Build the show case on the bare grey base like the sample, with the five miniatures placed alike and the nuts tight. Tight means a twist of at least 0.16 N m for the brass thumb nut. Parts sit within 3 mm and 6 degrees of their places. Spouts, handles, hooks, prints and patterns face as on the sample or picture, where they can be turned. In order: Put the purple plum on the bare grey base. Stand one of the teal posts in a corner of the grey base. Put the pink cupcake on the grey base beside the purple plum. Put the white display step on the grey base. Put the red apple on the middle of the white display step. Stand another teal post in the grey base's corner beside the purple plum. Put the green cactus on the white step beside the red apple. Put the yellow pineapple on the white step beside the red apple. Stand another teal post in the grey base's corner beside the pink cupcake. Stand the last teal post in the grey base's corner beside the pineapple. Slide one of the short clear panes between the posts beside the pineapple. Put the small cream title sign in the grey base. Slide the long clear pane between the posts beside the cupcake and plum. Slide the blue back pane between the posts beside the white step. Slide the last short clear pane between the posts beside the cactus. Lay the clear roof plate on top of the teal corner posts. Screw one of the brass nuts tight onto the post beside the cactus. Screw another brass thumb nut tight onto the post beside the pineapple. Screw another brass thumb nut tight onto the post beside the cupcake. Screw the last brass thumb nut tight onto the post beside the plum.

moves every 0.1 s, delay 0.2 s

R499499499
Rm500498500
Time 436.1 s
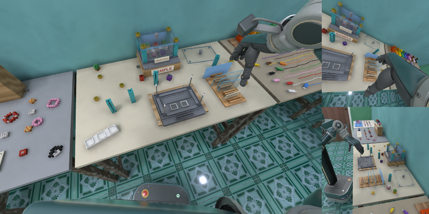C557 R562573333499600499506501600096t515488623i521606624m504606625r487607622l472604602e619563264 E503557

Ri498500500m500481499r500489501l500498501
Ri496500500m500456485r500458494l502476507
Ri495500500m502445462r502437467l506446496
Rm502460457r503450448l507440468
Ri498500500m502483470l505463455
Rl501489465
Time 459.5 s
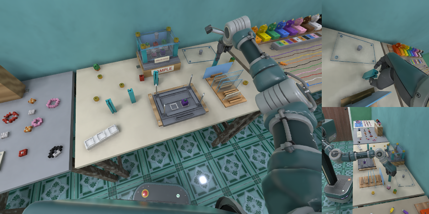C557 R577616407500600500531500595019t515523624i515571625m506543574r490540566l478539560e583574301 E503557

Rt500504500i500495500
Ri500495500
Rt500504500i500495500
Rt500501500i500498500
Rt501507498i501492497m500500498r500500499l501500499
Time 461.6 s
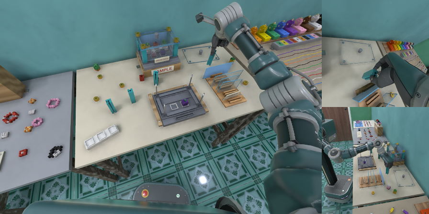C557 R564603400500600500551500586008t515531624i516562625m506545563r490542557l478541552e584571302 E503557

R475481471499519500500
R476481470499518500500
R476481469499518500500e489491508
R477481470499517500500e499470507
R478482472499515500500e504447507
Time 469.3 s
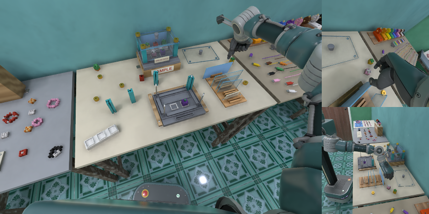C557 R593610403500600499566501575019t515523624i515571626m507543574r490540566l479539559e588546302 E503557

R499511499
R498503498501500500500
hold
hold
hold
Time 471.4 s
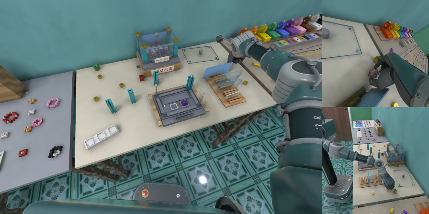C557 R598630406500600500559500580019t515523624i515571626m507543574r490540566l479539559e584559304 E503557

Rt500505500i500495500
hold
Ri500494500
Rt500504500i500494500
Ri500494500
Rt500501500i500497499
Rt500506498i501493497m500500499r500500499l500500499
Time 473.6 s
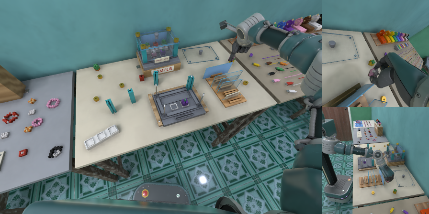C557 R594611401500600501557499582010t515529624i516562625m507544563r490541557l478541551e593546298 E503557

R463496464500489500500
R463499464499488500500
R463499464499487500500
R463499464499487500500e511495486
R464499464500487500500e510496487
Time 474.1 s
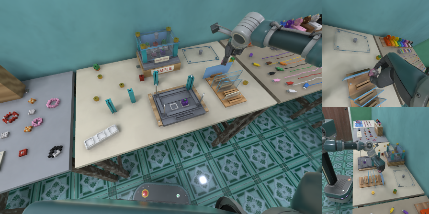C557 R576605383501600500542499591010t515529624i516562625m507545563r490542556l478542551e604539287 E503557

R463499464500486500500e508498489
R463499465499486500500e506500492
R462499466499486500500e504498494
R461499466499486501500
R461499466499486501500
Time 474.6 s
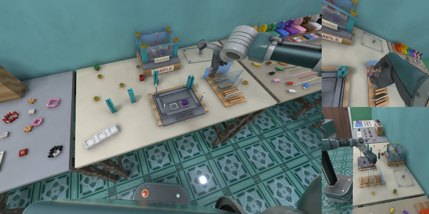C557 R557604365501600500518500598010t515529624i516562625m507545563r490542556l478542551e609538281 E503557

R461498468500486500500
R459499470500487500500
R458500472500488500500e490496512
R458505474499488500500e486496516
R459513476499489500500
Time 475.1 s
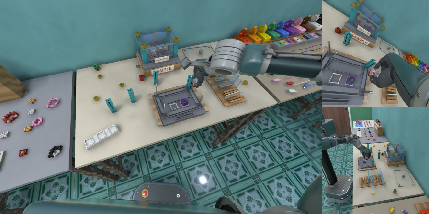C557 R536604347500600500492500600010t515529624i516562625m507545563r490542556l478542551e608537282 E503557

R466525480500490501500
R476535487500492501500
R487537492500494500500
R494529496500496500500e496515506
R498517498
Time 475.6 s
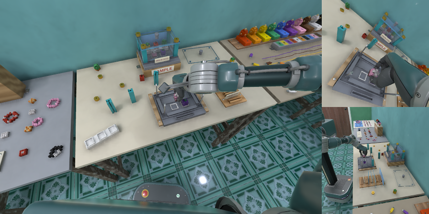C557 R517614336500600499473501596010t515529624i516562625m507545563r490542556l478542551e601541291 E503557

R499506499
hold
hold
hold
Rt502513496i502489497r500501500
R500500500
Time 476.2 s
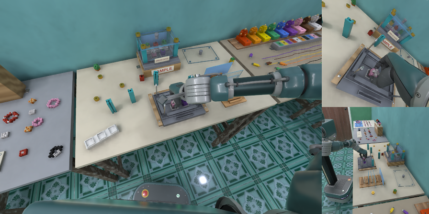C557 R516623335500600499469501595010t515529624i516562625m507545563r490542556l478542551e600546293 E503557

R500500501
hold
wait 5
R499501498
R498502497
R499502497
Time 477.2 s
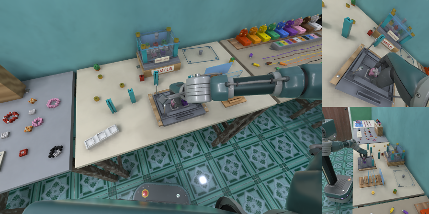C557 R516623336500600499470501595010t516530624i516563625m507545563r490543556l478542551e600546293 E503557

R499502499
R499504500
R499505501
R500506500
R499505498
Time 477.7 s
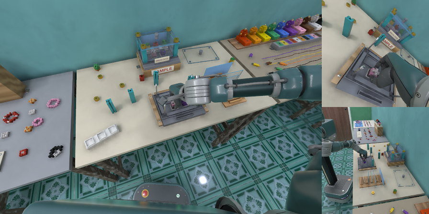C557 R516625335500600499469501595010t516530624i516563625m507545563r490543556l478542551e600547293 E503557

R499503498
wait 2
R499500499t500506499i500494499
Rt500499500i500499500
Ri500501500
R500500499t500499500i500501500
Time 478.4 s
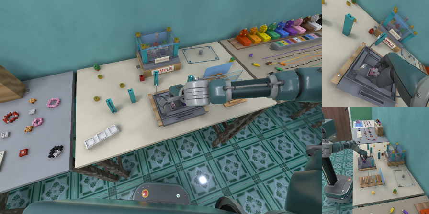C557 R516626335500600499469501595011t516528624i516564626m507545563r490543556l478542551e600548293 E503557

Rt500498500i500502500
Rt500497500i500503500
hold
Ri500503500m500499504r500498503l500498503
R498498499t500499500m500498507r500497504
R498492499t500493501i500507500m500498507r500498506l501498506
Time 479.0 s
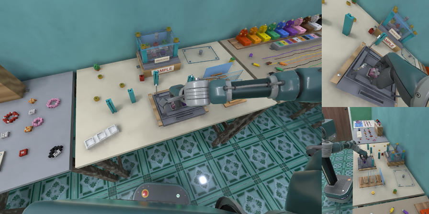C557 R516626335500600499469501595016t515525624i516568626m507545563r490543556l478542551e600548293 E503557

R499483499t500490501i500510500m499500506l501500504
R497471497m499501505l501500502e503480496
R492463493500499500500t500495500r500500502l500500502
R480470483500497500500m500500502r500500502
R469483474500496500500r500500502l500500502
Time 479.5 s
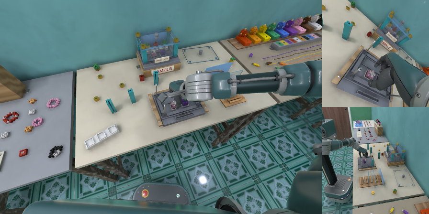C557 R515617335500600500469500595030t515516625i516578626m506544573r490540563l479540557e600544292 E503557

R462493471500496499500r500500502e475495521
R460498472500496499500e468497524
R458499474500495500500l500499501e465499524
R456499476500495500500e460500525
R455499478500494500500e458501523
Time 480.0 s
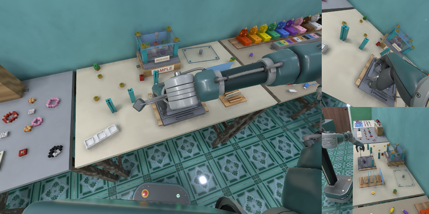C557 R498610321501600500463501593032t515515625i516579626m506544574r490540566l478540559e589537300 E503557

R455500479500494500500l501500500e454502519
R455500480500495500500e455502517
R454499482500495501500e452502513
R454499482500494501500
R454499482500494500500
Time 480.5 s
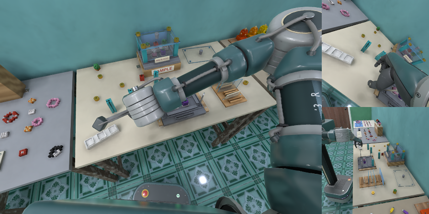C557 R474610310501600500453500588032t515515625i516579626m506544574r490540566l479539560e565538312 E503557

R454499483500495500500
R454500483500496500500e455520503
R459509485500496500500
R467520488500497501500
R481523493501498501500
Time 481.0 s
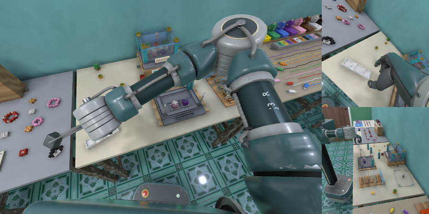C557 R450610301501600499445501584032t515515625i516579626m506544574r490540566l479539560e540543316 E503557

R494520497e501560497
R500512499e510556498
hold
hold
hold
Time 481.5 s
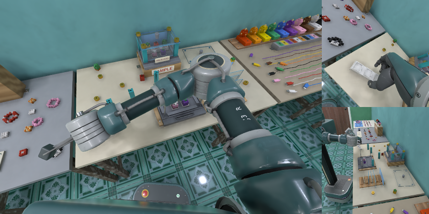C557 R443619299500600500443500582032t515515625i516579626m506544574r490540566l479539560e532563314 E503557

hold
hold
hold
R500500499
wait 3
R500500499
hold
hold
R497511500e499515497
R494522501e499530494
R494526501e500535492
